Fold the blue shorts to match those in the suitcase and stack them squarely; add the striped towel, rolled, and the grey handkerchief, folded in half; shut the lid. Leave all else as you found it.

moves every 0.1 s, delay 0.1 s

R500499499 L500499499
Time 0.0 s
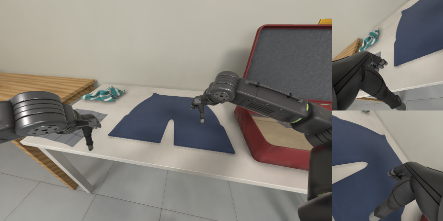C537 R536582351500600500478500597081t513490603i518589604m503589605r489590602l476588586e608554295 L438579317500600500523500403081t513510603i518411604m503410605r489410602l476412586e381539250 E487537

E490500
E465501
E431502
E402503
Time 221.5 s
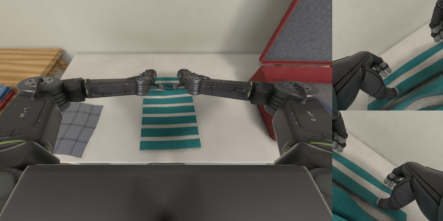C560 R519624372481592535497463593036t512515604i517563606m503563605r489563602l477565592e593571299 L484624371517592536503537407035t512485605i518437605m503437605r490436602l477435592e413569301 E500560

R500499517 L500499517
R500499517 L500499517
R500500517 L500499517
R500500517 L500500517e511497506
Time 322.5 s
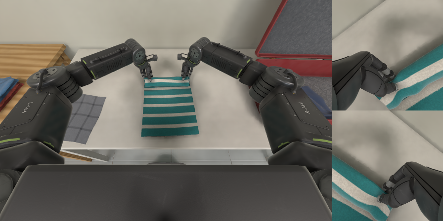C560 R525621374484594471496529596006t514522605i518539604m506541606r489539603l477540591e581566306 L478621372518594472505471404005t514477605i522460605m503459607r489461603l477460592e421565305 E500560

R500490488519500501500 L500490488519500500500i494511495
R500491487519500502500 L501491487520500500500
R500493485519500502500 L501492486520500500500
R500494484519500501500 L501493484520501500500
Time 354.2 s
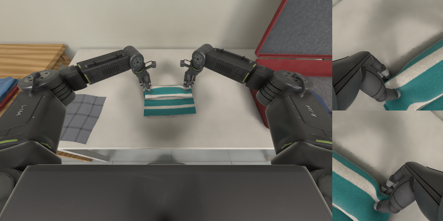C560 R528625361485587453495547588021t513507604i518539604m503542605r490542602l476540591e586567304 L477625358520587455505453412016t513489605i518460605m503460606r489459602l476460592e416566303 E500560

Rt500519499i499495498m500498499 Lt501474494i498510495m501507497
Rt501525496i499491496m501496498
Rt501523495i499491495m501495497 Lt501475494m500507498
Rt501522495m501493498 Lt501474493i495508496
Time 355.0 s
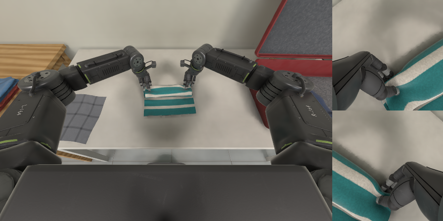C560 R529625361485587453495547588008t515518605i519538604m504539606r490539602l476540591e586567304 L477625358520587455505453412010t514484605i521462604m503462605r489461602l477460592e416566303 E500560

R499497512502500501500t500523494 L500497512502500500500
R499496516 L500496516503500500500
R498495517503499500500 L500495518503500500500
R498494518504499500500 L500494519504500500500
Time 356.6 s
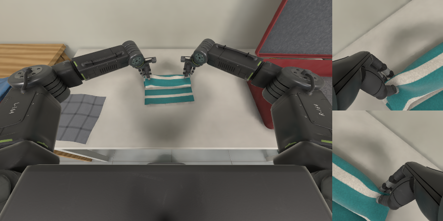C560 R528617374484598487494512599007t515519605i520536603m505539606r489539602l476540591e590563303 L477616371517598489506488401008t514482605i521461604m502461606r489461602l477460592e413562302 E500560

R500493479519500502500 L501492479519500501500
R501494477519500501500 L501494477519500501500
R501495476520500501500 L501496475520501501500
R501497475519500502500 L502497475520501500500e487511487
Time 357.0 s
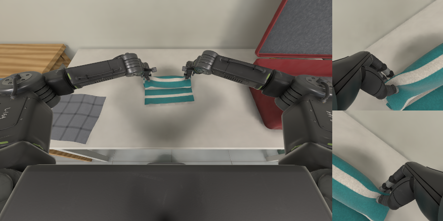C560 R528614369482598508494490599007t515519605i520536603m505539606r489539602l476540591e598566297 L477614366516598511506510401008t514482605i521461604m502461606r489461602l477460592e407564298 E500560

R501499475519500502500 L502499475519501500500
R501501476518500502500 L501501476517500500500
R500504476517500501500 L502503476517500501500
R501505477517500501500 L501505477517500501500
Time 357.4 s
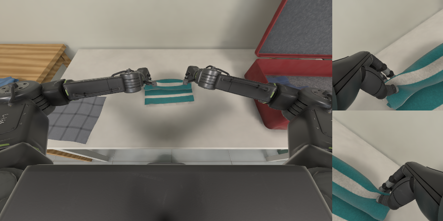C560 R528614362481594529495470595006t515519605i520536603m505539607r489539602l476540591e604571290 L478614359515594531505530405008t514481605i521461604m502461606r489461602l477460592e402568294 E500560

R501507477516500501500e508517482 L501507478517500501500
R501508478517500501500e507517482 L501508479517500500500
R500510480517500501500 L501509480517500500500
R501511482517500501500 L501511482516500500500
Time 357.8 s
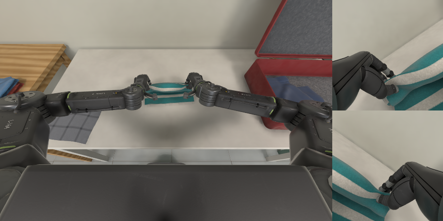C560 R529615356480587546495453588006t515519605i520536603m505540607r489539602l476540591e607577284 L478615353514587548505548412007t514481605i521461604m502460606r489461602l477460592e401575290 E500560

R501512485515500501500 L502512484515500500500e502525487
R500513487513500501500 L501512487513500501500e502526486
R500511490511500501500 L501511490511500501500e502524486
R499509493508499500500 L500508493508500500500e502518489
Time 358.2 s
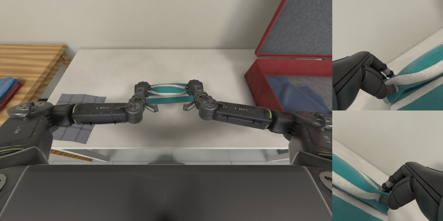C560 R529619351479577560496438579006t515520605i520536603m505540607r489539602l476540591e608583279 L478619348514578561504561421007t514481605i521461604m502460606r489461602l477460592e401582286 E500560

L500505496505500500500
hold
hold
hold
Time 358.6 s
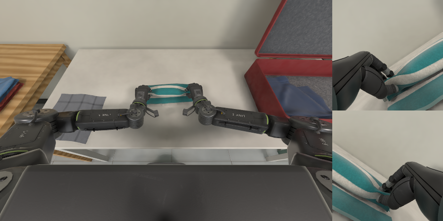C560 R529620350478573565495433574006t515520605i520536603m505540607r489539603l476540591e608585277 L478621347514573567504567426007t514480605i521461604m502460606r489461602l477460592e401586283 E500560

hold
R500497499498501500500t499519495i497495498m498495497r500501500l500502501 L500497498498500500500t501479494i495507496m502504497r500499500l499498500
R500494498496501500500t498508499i498507502m498507500r499508501l497511503 L500493498496500500500t500491498i497496501m501491500r499487502l497489502e498501497
R499489497493501500500t498494500i499523503m498525500r499526501l498525502 L500488497492500500500t499506500i499480502m499476500r498473502l498475502e496500496
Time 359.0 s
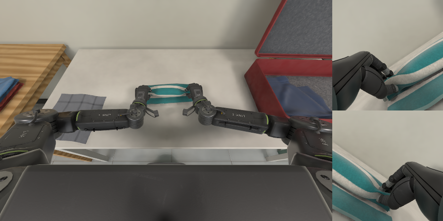C560 R529620350478574564496434575007t514520605i520537604m504541607r489540603l476541592e608585277 L478620347513574566504566425008t513480605i519459605m503459606r489460603l476459592e401586283 E500560

R499485496489501499500t498487500i499529502m500528499r500526500l501528500 L499485496489500499500t500513500i500475501m501470500r499473500l501473500
R499483496485501499500t499485500i499527499m501523498r500521499l503520498 L500483496486500499500t500515500i499478499m501479499r501485498l502481498
R500483497482500499500t500491499i498515498m501511498r501511498 L500483497483500499500t500509500i498485498r502492498l501490498
R500485500481500499500t500497500m500503499r501505499l501504498 L500485500481500499500t500503500i499493499m500498499r501495499l502495499
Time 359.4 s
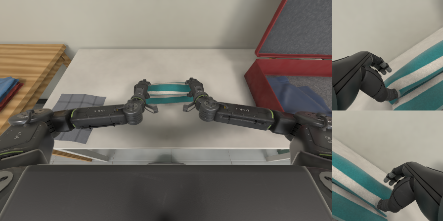C560 R529616349480581554496444583049t512508605i519568606m503570606r489569603l476570593e609582279 L478616346514581556505556418048t513491605i518433606m503429606r488433603l475430593e400585283 E500560

R500487504481499499500i499501500 L500487504481500499500i500498500
R500488509481500499500t500501500 L500488509481500499500e501475517
R500489513480500499500 L500490513480500499500e503474518
R500491515480500499500 L500491515480500499500e505475518
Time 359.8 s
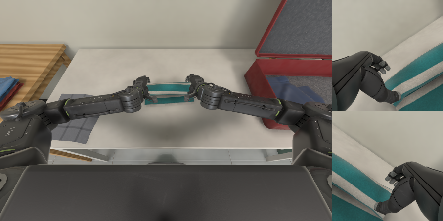C560 R529613350481591536496462593052t512507604i517571605m503571605r490572602l476573591e609575283 L478613347515591538506538408051t513493605i518429606m503429606r489428602l477427592e400580286 E500560

R499493516480499499500 L500492516480500499500
R499495516480499499500e489480520 L500494516481500499500
R499496516481500499500e487481520 L500496516481500499500
R499497516481500499500 L500498516481500499500
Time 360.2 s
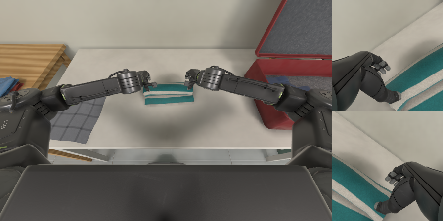C560 R529612355482597515495484599051t513508604i517571605m503571605r490572602l476573591e606569289 L478611352516597517506516402051t513493605i518429606m503429606r489428602l477427592e401573291 E500560

R500499516481500499500 L500499516481500499500
R500500515482500500500 L500500514482500498500e512485514
R500500513484500500500 L500500513484501499500e512483514
R500500510487500500500 L500500510487501499500e510483512
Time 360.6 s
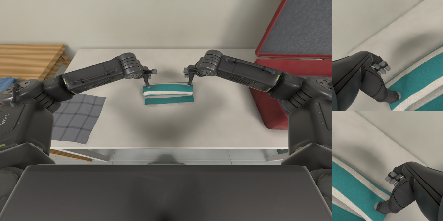C560 R529612359483598494495505600051t513508604i517571605m503571605r490572602l476573591e602565295 L478612356517598496506495400051t513493605i518429606m503429606r489428602l477427592e405569296 E500560

R499500507490500500500 L500500508491500499500e509485510
R499500504
L500499502497500500500
L500499500
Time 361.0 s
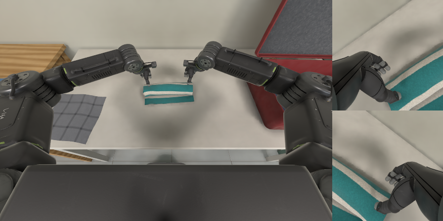C560 R529612361483597484495516599051t513508604i517571605m503571605r490572602l476573591e598563298 L478612358518597486505485401051t513493605i518429606m503429606r489428602l477427592e408564299 E500560

hold
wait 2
R500502501499500499500t500499500i500501500 L499502501i500499500
R500504503 L499505502499499500500
R500508505497500499500 L499508504497499500500
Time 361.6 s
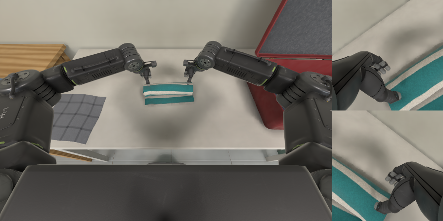C560 R529612362483597483495516599051t513508604i517571605m503571605r490572602l476573591e597563298 L478612359518597485505484401051t513493605i518429606m503429606r489428602l477427592e408563299 E500560

R500511506497499499500 L499511505496499500500
R501512506496499499500 L498512505496499499500
R501513505496499500500 L499513505496499499500
R500513504496499500500 L499513503496499500500
